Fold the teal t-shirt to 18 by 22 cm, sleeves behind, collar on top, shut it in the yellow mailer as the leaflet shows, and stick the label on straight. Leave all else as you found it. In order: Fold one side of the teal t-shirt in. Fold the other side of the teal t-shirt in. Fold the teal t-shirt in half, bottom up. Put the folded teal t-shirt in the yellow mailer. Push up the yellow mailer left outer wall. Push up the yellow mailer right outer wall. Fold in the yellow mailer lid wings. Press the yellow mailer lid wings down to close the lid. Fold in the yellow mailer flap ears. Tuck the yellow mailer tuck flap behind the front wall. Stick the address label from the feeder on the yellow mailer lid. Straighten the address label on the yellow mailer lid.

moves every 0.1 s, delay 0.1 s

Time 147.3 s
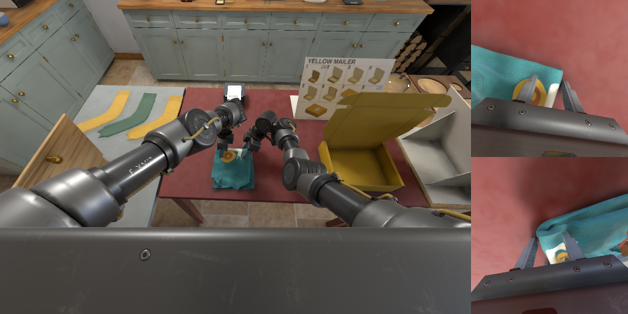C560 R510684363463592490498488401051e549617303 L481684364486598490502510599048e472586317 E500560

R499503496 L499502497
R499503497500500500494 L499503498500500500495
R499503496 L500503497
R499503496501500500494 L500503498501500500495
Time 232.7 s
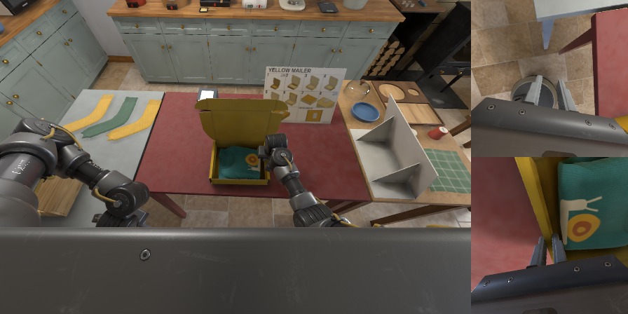C560 R537693359501598521400500502013e558637273 L408676275476597511542500591029e383586308 E500560

R487499500
hold
R498500500
hold
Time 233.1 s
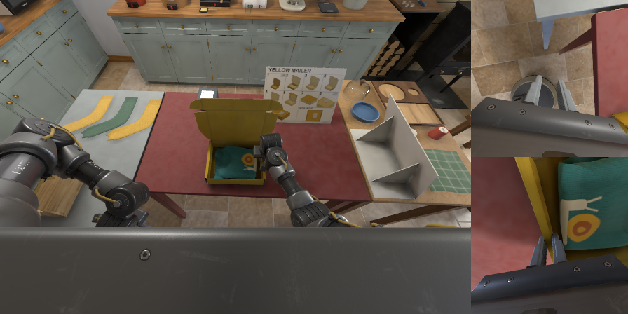C560 R534693359501598521400500502013e557636273 L408676275476597511542500591029e383586308 E500560

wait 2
L501500500
L506502501501500498500
L516505503501499496500
L528508505502497493500
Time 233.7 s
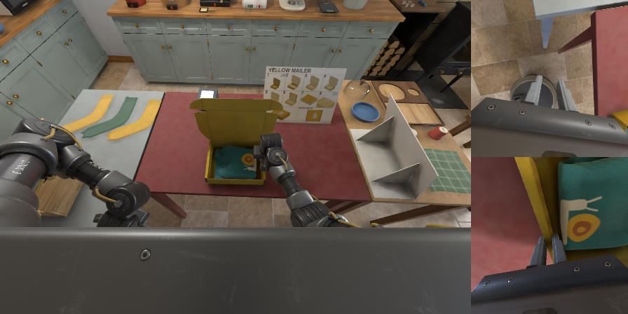C560 R534693359501598521400500502013e557636273 L410676276478597511541499591029e383587308 E500560

L541510508503496490500
L553510511504495487500
L564509514505493485500e513520496
L574507517506491482500e514524493
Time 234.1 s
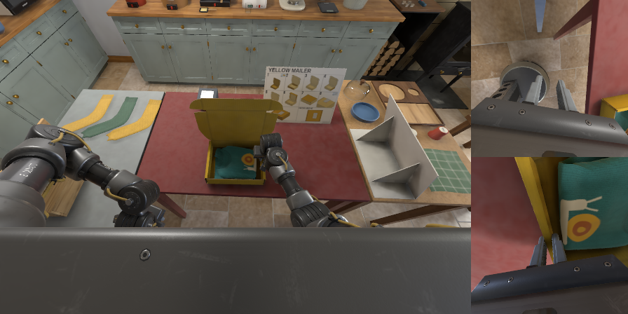C560 R534693359501598521400500502013e557636273 L431681280494599516533487594029e388593308 E500560

L582503521507489480500e514526491
L586496526507487479500e514528489
L588489532508485478500e515529485
L587482538508482477500e515530482
